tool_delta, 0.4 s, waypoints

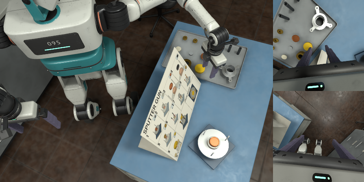R -441 770 253, 0 100 0, -100 0 -9, 128. L 239 1037 601, 0 100 -1, 37 -1 -93, 60. Base. Camera 1127, -10 89 44, 99 12 0

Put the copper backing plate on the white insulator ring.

R500500500 L552390532501500494500 B500500500
